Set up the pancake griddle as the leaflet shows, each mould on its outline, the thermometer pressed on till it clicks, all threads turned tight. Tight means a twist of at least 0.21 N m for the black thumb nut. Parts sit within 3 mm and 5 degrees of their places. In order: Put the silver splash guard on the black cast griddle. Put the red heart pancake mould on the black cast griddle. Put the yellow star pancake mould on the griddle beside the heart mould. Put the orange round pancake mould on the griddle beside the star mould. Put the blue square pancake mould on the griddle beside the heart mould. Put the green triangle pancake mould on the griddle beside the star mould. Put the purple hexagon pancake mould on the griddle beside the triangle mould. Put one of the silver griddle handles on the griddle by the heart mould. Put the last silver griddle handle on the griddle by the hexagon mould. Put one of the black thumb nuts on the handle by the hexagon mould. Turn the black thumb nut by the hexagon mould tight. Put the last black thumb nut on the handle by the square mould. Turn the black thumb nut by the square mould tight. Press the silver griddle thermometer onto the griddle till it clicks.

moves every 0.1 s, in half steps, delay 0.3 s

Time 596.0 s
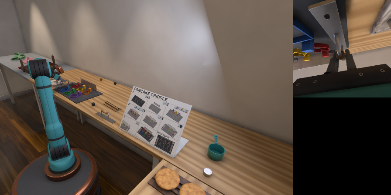C526 R297658660549565558424499565019

R500510497
R500506497
R500502497
hold
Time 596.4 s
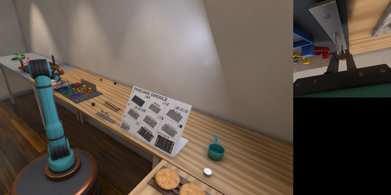C526 R297661660549565558424499565019

hold
R500498497500500500523
hold
hold
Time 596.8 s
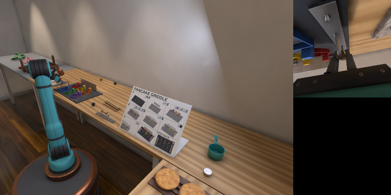C526 R297662660549565558424499565019

hold
R499494496
R492474488
R489450478500502500500
R499428456500506500500
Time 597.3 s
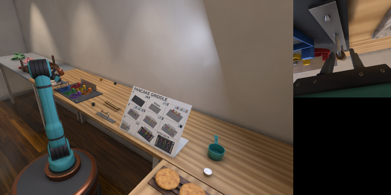C526 R297662660549565558424499565042

R519420436498514501500
R552426417498522501500
R578440408499528501500
R593452404500532500500
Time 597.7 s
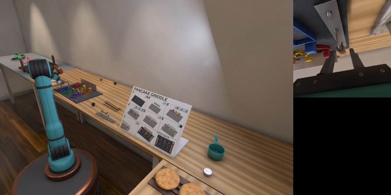C526 R296654656550565557425499566042

R599456401500534500500
R601458402498534499500
R602462399497534500500
R600466400497534500500
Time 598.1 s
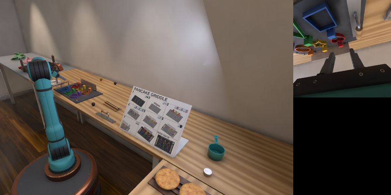C526 R308644641558566548436499577042

R601470398499536502500
R601474396500536500500
R603478395498536499500
R602484394498536499500
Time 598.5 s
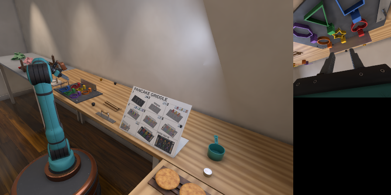C526 R325638624565567536452499588042

R602486396497536501500
R602490395499536502500
R601492395500536500500
R601496395498536500500
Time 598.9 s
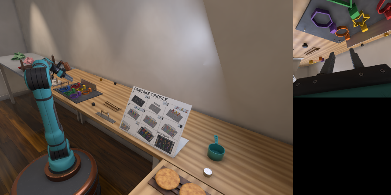C526 R342635607571567522471499596042

R598498395498536500500
R598500396498536500500
R599500394500536500500
R599502397500536500500
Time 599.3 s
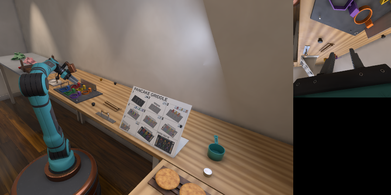C526 R359634590573568507491500600042

R598504396500536500500
R597506396500536500500
R596508395500536500500
R594508398500534500500
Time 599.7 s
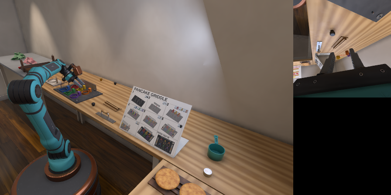C526 R376634573572569491512500599042

R592508400500534500500
R589510403499534498500
R589512406499532498500
R585514408499532498500
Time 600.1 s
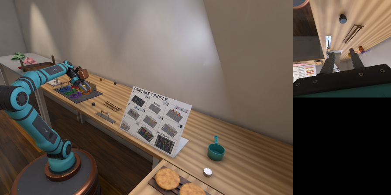C526 R393636555568569477532500595042

R583514409500530500500
R581514414500530500500
R577516419499528498500
R568522432499522498500
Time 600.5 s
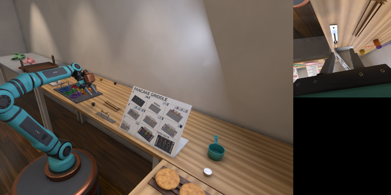C526 R408638539562570465549500587042

R548530451499514498500
R530530470
R514520486499502498500
hold
